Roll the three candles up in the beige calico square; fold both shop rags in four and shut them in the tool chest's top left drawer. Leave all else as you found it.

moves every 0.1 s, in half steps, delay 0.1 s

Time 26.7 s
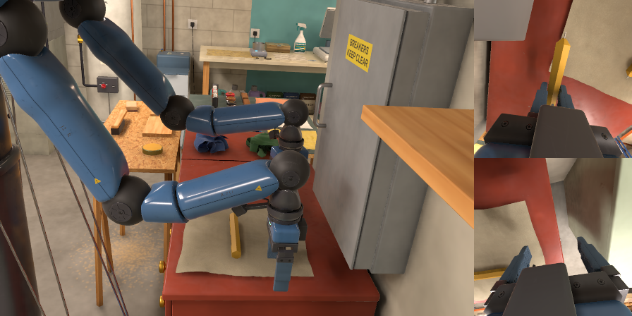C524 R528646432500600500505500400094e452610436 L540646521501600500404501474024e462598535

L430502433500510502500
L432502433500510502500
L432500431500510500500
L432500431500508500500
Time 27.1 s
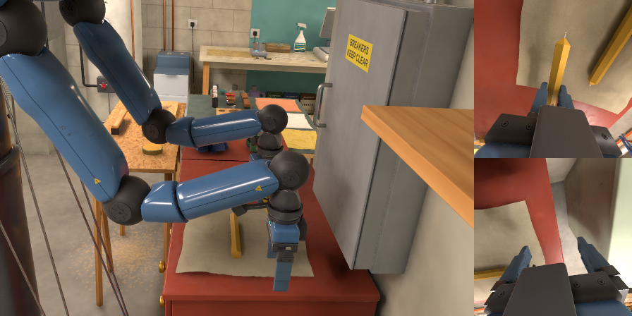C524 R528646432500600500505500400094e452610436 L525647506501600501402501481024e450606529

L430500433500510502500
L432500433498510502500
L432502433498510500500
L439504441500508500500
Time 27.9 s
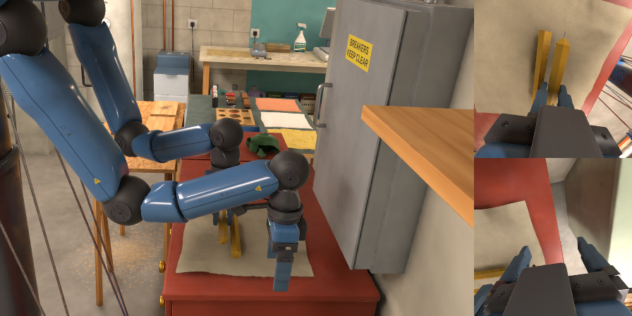C524 R528646432500600500505500400094e452610436 L497649479500600501400500494024e434613522

L498524496
L500522500
L500520500
L498514500
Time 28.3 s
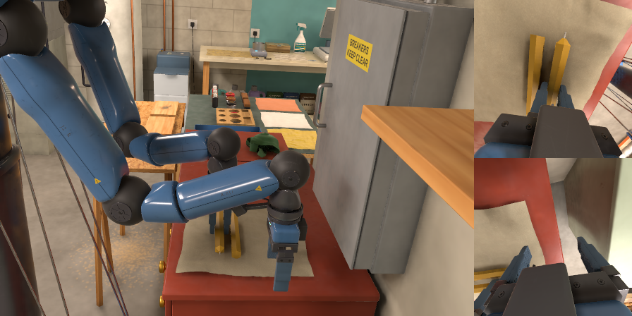C524 R528646432500600500505500400094e452610436 L497654477500600501400500494024e433613522

L500506498
L500502500
hold
hold
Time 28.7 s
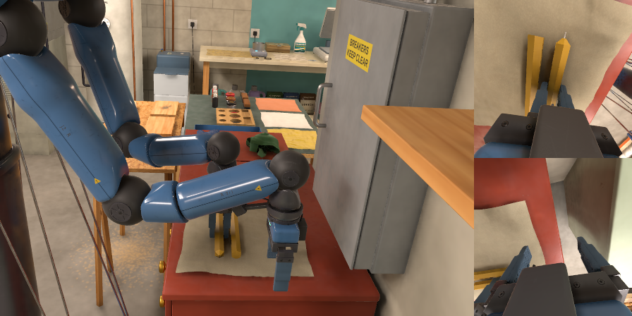C524 R528646432500600500505500400094e452610436 L497655477500600500400500494024e433613522

L500500500
hold
hold
L500500500500500500510
L500500500500500500505
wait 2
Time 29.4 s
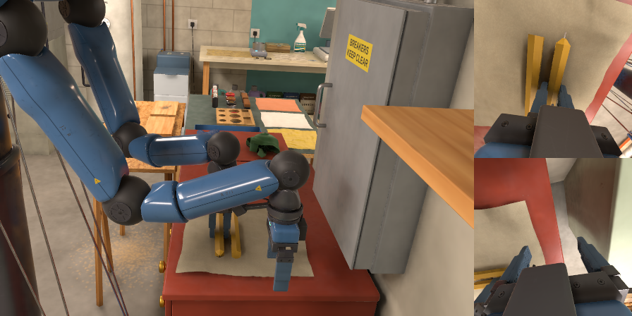C524 R528646432500600500505500400094e452610436 L497656477500600500400500494024e433613522

hold
hold
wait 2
L498494500
L498488500
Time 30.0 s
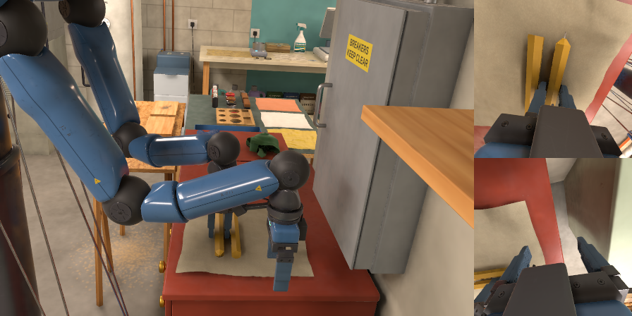C524 R528646432500600500505500400094e452610436 L497656477500600500400500494029e433613522

L500480500
L500472500500500498507
L502474500
L504480500500500500518
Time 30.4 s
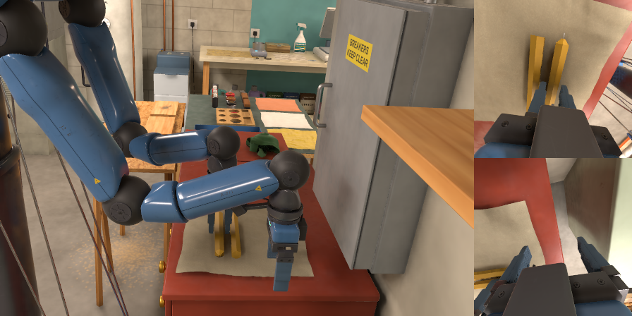C524 R528646432500600500505500400094e452610436 L497651477501600500400501494029e434613522

L508488501
L510496501500500500530
L510498501
L510498501500500500515
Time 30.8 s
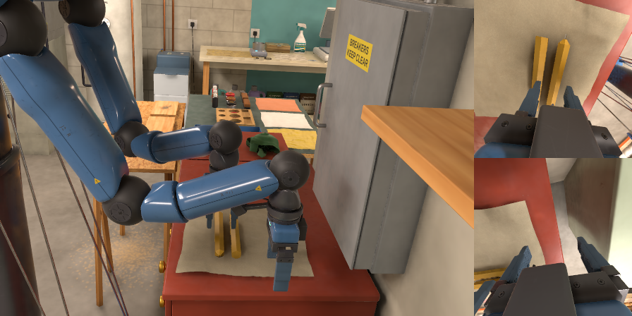C524 R528646432500600500505500400094e452610436 L498649477501600500400501494055e435612521

L510498501
L510500499500500500505
L508508499
L506514500
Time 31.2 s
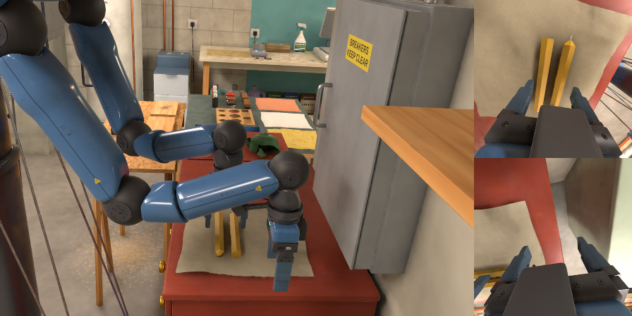C524 R528646432500600500505500400094e452610436 L501649477501600500400501494075e437611521

L502522500
L500528500
L500524500
L498514502
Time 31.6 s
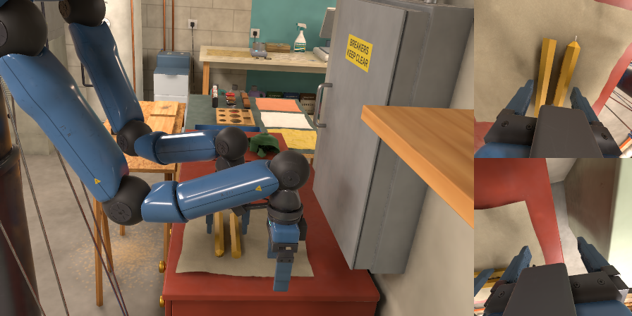C524 R528646432500600500505500400094e452610436 L502653477501600500400501494075e437611521

hold
L500502500
hold
hold
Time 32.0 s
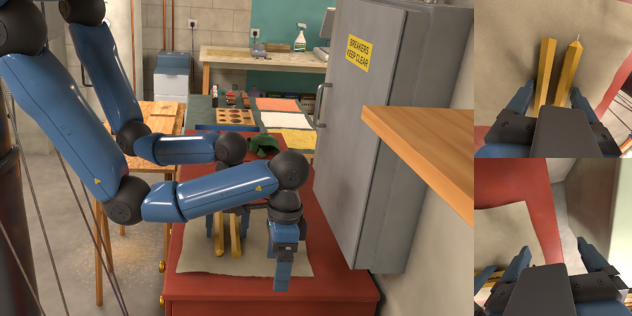C524 R528646432500600500505500400094e452610436 L502655478501600500400501494075e436612521

L500498500500500500497
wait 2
L502500500
L504498500
L504498500500500500497
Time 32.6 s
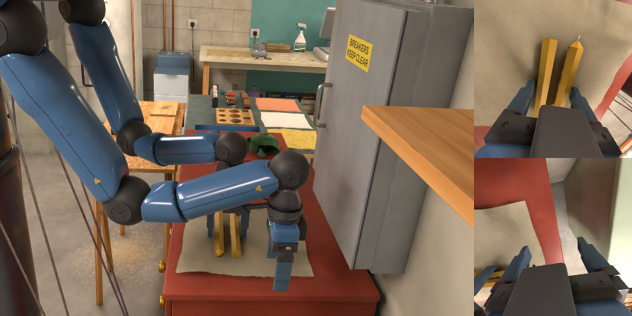C524 R528646432500600500505500400094e452610436 L502655477501600500400501494072e437611521

hold
L502500502500500500497
hold
L504498500500500500497
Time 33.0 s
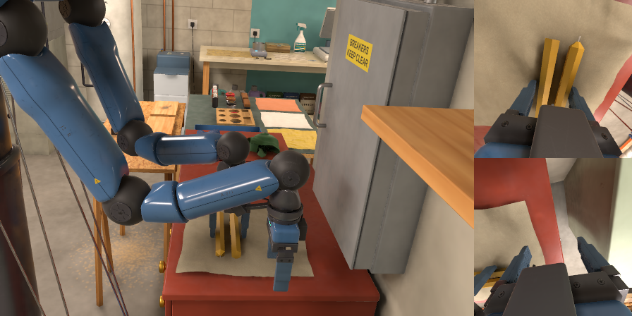C524 R528646432500600500505500400094e452610436 L503655478501600500400501494066e437611521

L504498500
L504498500500500500497
hold
L500500500500500500497
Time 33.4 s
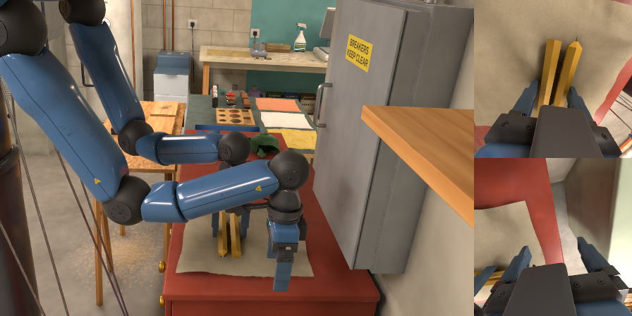C524 R528646432500600500505500400094e452610436 L503655477500600500400500494061e438611521

hold
L500500500500500500497
hold
L500498500500500500497
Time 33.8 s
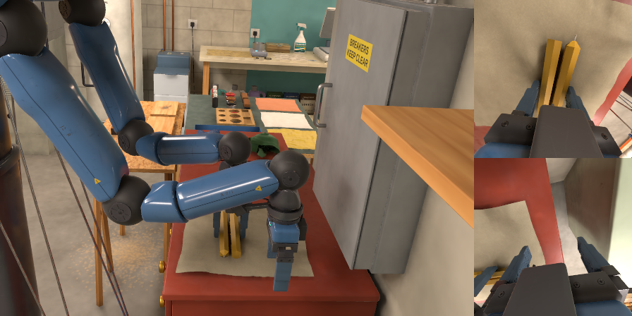C524 R528646432500600500505500400094e452610436 L503655477500600500400500494055e438611521

hold
L500500500500500500496
hold
hold
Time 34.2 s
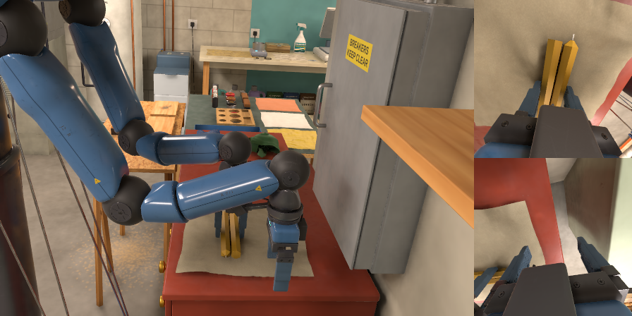C524 R528646432500600500505500400094e452610436 L503655477500600500400500494048e438611521

hold
hold
hold
hold
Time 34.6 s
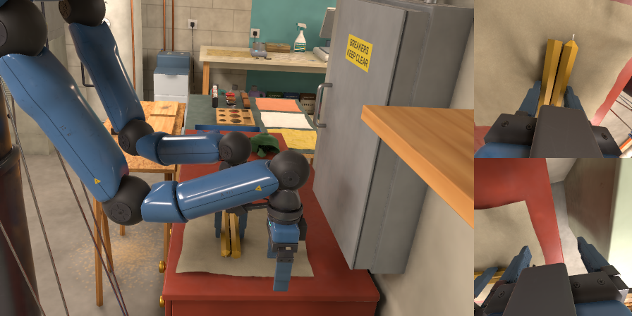C524 R528646432500600500505500400094e452610436 L503655477500600500400500494048e438611521

L498498500500500500505
L500496502
L500488502500500500508
L500476504
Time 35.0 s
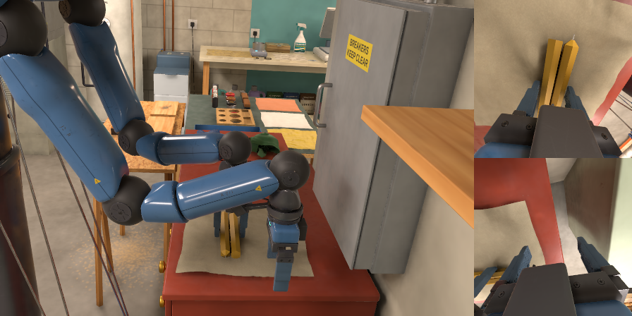C524 R528646432500600500505500400094e452610436 L503654478500600500400500494056e438611521

L505470512500496500500
L510466525500492500500
L515470541500484500500
L521482557500476500500
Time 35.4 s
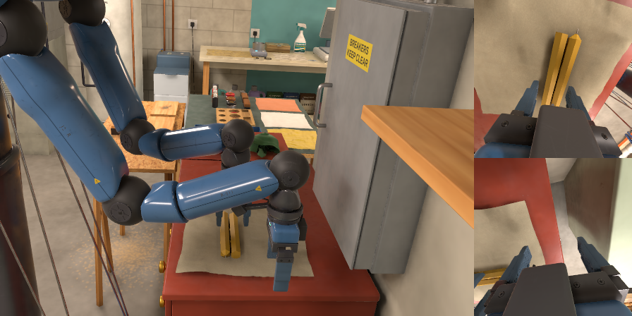C524 R528646432500600500505500400094e452610436 L505648482500600500401500490056e439610521

L526492570500472500497
L528496576502468500500
L528498578502466500500
L528498578500466500500
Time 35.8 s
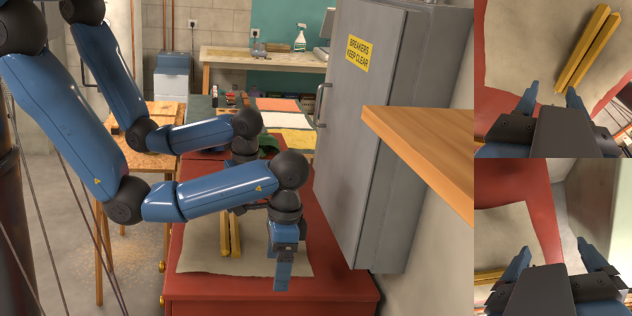C524 R528646432500600500505500400094e452610436 L512646499500600500407500464053e441611529

L529498580500468500500
L531500580500468500500
L530500578502466500496
L530498578502466500500
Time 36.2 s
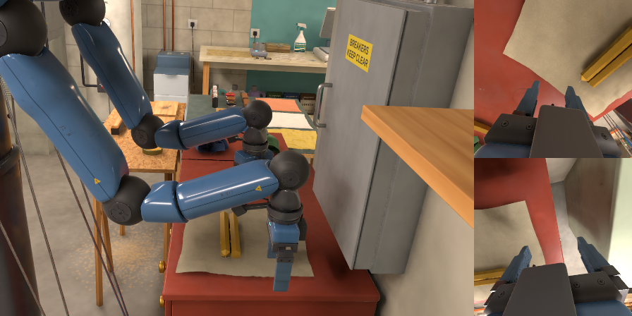C524 R528646432500600500505500400094e452610436 L518646515500600500417500445049e443611534

L528498578500466500500
L528498578500466500500
L530500578502466500500
L531500580502466498500
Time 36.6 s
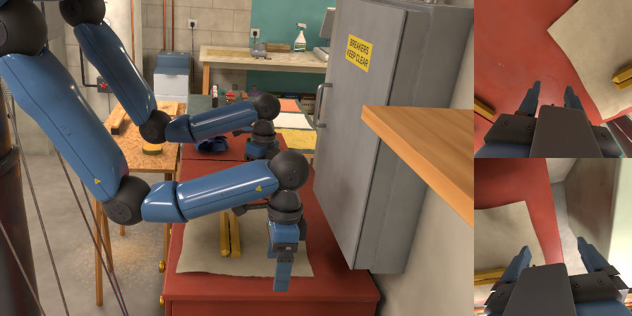C524 R528646432500600500505500400094e452610436 L524646532499600500434500425049e448609540

L529498580500468500496
L528498578500468500500
L530498578500466498495
L530498578500466500500
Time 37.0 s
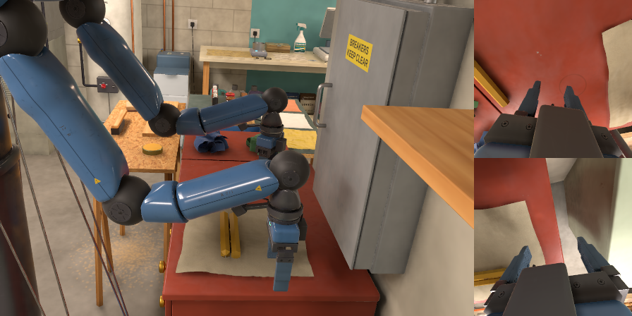C524 R528646432500600500505500400094e452610436 L531646550500600500455500411049e453606547

L530498578502466500500
L530498578502466500500
L528498578500466500497
L528498578500468498500
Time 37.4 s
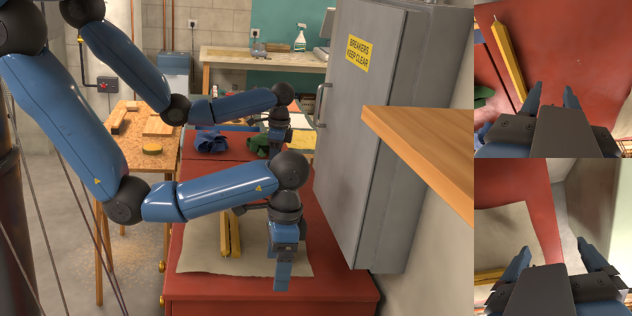C524 R528646432500600500505500400094e452610436 L538646569499600500484500401041e461599556

L528498574502470498500
L523498564502472500500
L518498551500478500500
L513498533500486500500
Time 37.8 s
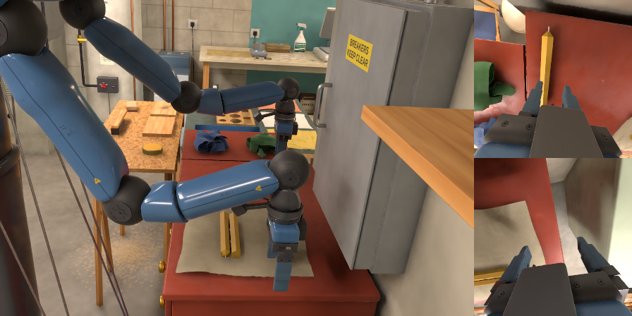C524 R528646432500600500505500400094e452610436 L543646583499600500503500400041e466593562

L507498517500492500500
hold
hold
hold
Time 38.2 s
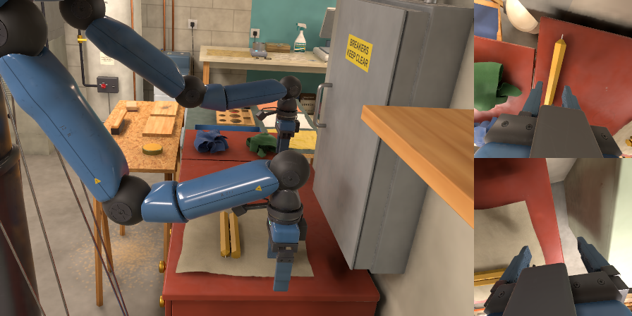C524 R528646432500600500505500400094e452610436 L545645586499600500508500400041e468589565

hold
L500504500
L500508500500500498497
L498514500
L498520500
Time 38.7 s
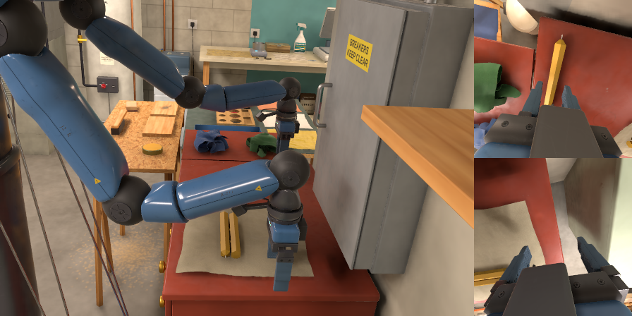C524 R528646432500600500505500400094e452610436 L545647586500600500508500400040e468589565

L498526500
L500528500
L498528500
L498522500
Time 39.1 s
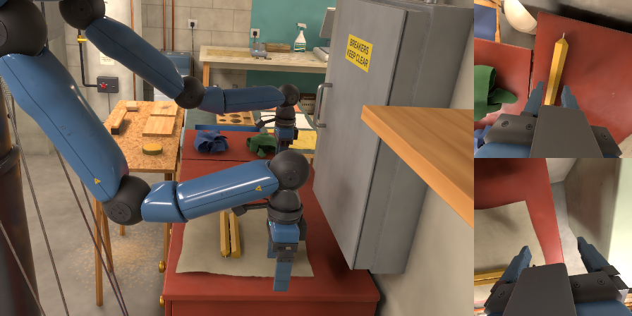C524 R528646432500600500505500400094e452610436 L544653586500600500508500400038e468590565

L500516500
L500510500
L500504500502502498500
hold
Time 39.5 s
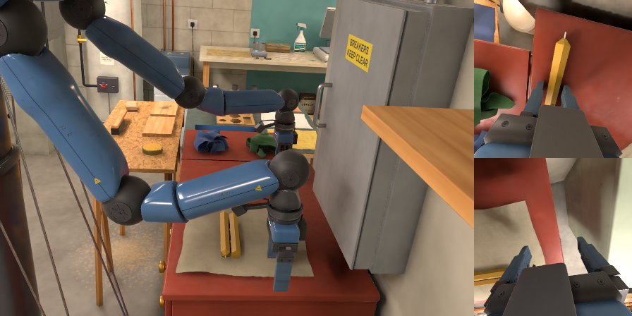C524 R528646432500600500505500400094e452610436 L545656586500600500508500400038e468590565

L500498500500500500500
L500498500
L500498500500500500495
L498500500
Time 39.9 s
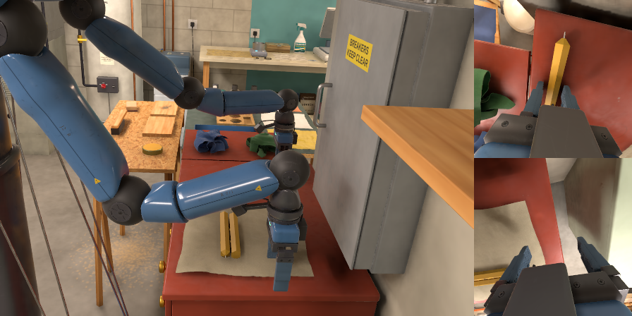C524 R528646432500600500505500400094e452610436 L544656586500600500507500400038e467590565

hold
hold
hold
L500498500500500500495
hold
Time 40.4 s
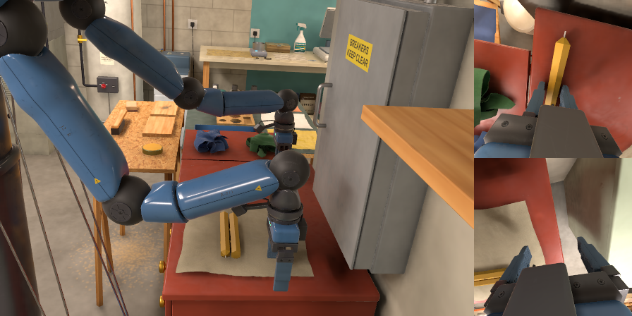C524 R528646432500600500505500400094e452610436 L544656586501600500507500400033e467590565

L500500500500500500495
L500500500
L500500500500500500495
hold
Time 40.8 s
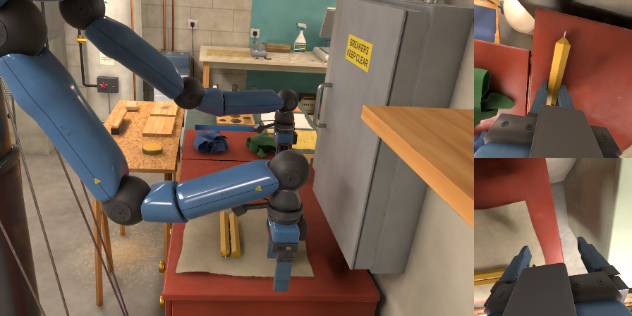C524 R528646432500600500505500400094e452610436 L544656586500600500507500400024e467590565

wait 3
L498492498
L496484494
L493474487
L488464481500502500500
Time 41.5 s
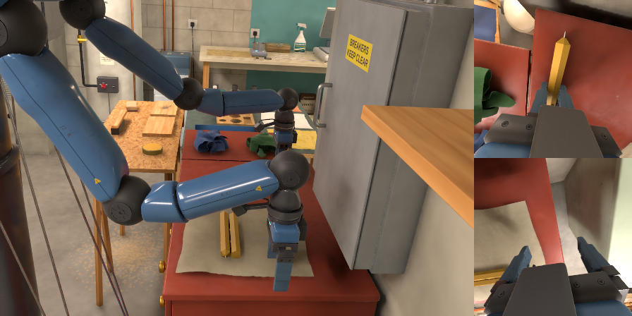C524 R528646432500600500505500400094e452610436 L544654586501600500507500400024e467591564

L483464469500508500500
L480468455500514500500
L477480442500522502500
L475490434500528502500
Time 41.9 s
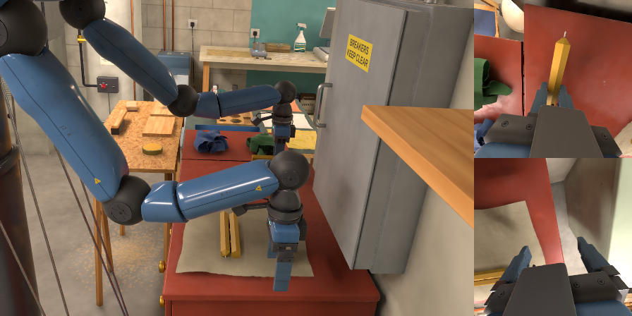C524 R528646432500600500505500400094e452610436 L540647577501600501499501400024e462598559

L472496428500532500500
L472498426498532500500
L472500426498532500500
L472500428500532500500
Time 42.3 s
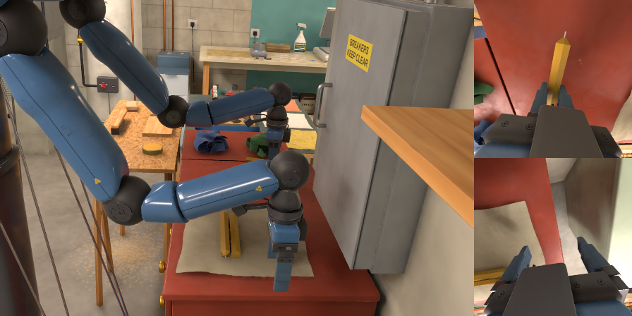C524 R528646432500600500505500400094e452610436 L535646563501600500479501402024e457603553

L472498428500532502500
L472498426500532502500
L472500426500532500500
L472500428500532500500
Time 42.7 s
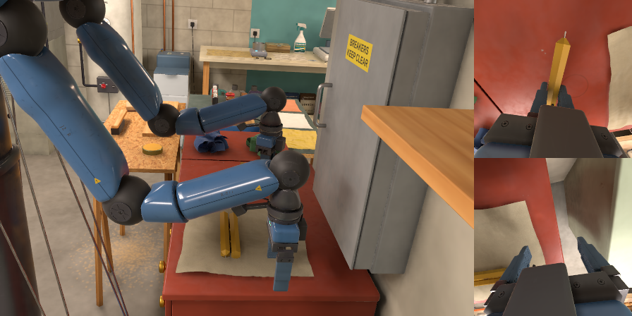C524 R528646432500600500505500400094e452610436 L529646547500600501455501411024e451607546

L474498428498532500500
L472498426498532500500
L472498426500532500500
L472498428500532502500
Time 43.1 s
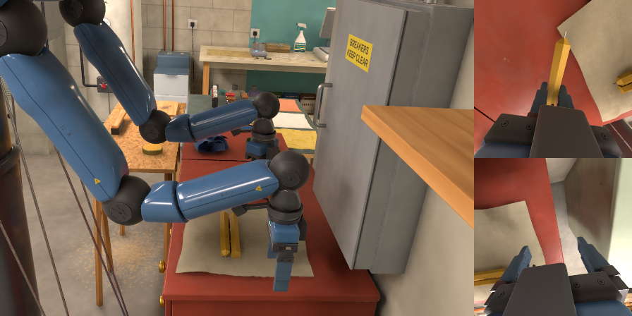C524 R528646432500600500505500400094e452610436 L522646529501600500432501427024e446610539

L472498428500532502500
L472498426500532500500
L472498426498532500500
L472498428498532500500
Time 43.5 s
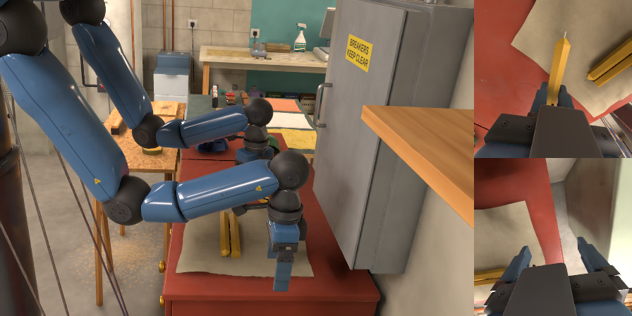C524 R528646432500600500505500400094e452610436 L517645514500600501418501443024e443611534

L472498428500532500500
L472498426500532500500
L472498426500532500500
L474498428500532500500
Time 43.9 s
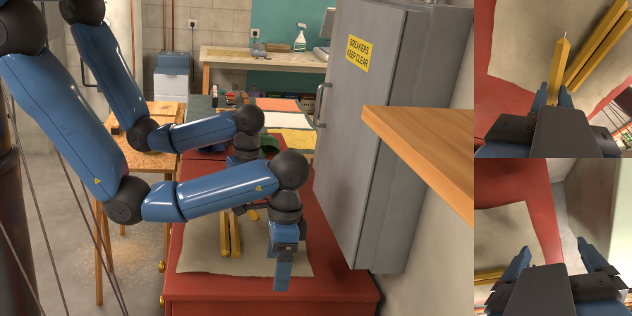C524 R528646432500600500505500400094e452610436 L511645498500600500406500465024e441611528

L474500432498530500500
L477500438498526500500
L482504453500520500500
L487508467500514500500
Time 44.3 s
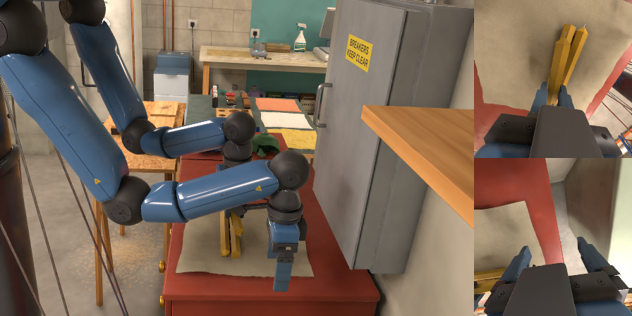C524 R528646432500600500505500400094e452610436 L505645483500600500401500487024e440610522

L492512481
L497514492498502500500
L500514498
L500512498
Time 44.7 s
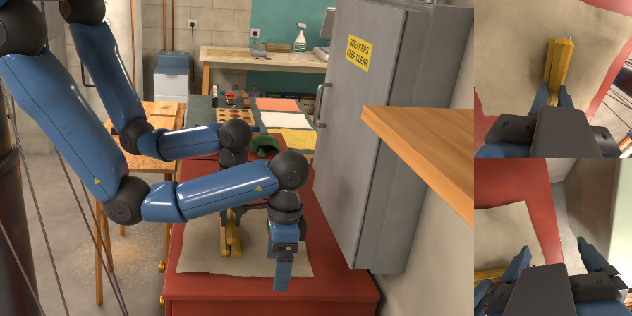C524 R528646432500600500505500400094e452610436 L503648478500600500400500494024e439610520

L498508498
L498504500
hold
L500500500500500500505
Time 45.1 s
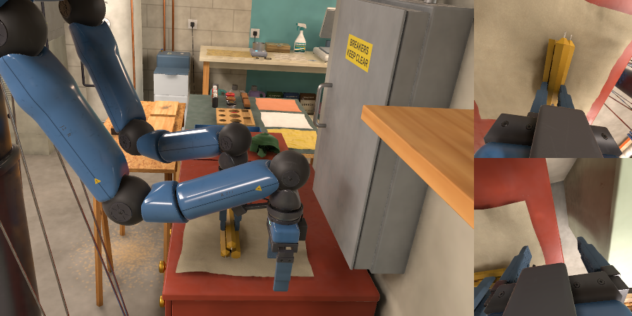C524 R528646432500600500505500400094e452610436 L503650478500600500400500494024e438611521

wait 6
L500498500500500500510
hold
hold
hold
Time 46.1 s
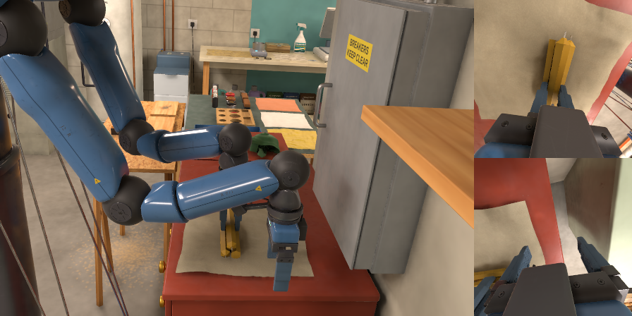C524 R528646432500600500505500400094e452610436 L503650478500600500400500494024e438610521

hold
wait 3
R500496500 L500496500
R500484500e500484500 L498484500e502484498
R500468500e500466500 L498468500e500466500
